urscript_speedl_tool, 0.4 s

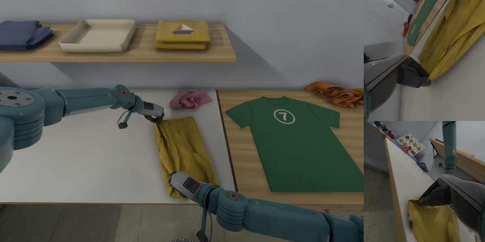R -27 572 199, -32 91 28, -69 -42 58, 0, tips 14 42 126, 17 54 126, 3 49 127. L -115 565 480, -2 97 26, -98 3 -19, 0, tips 15 -41 125, 21 -54 126, 4 -50 126. Base. Head 0 50. Camera 604, 0 76 65, 100 0 0

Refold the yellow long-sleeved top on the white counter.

speedl(in_tool([0.000, 0.000, 0.000, 0.00, 0.00, 0.00]), a=5) # right
rq_move(254) # right
set_thumb([0.000, 0.000, 0.000]) # right
set_index([0.000, 0.000, 0.000]) # right
set_middle([0.000, 0.000, 0.000]) # right
speedl(in_tool([-0.004, -0.029, -0.021, -0.12, -0.06, 0.05]), a=5) # left
rq_move(255) # left
set_thumb([0.000, 0.000, 0.000]) # left
set_index([0.000, 0.000, 0.000]) # left
set_middle([0.000, 0.000, 0.000]) # left
set_base([0.000, 0.000, 0.000])
set_head([0.00, 0.00])
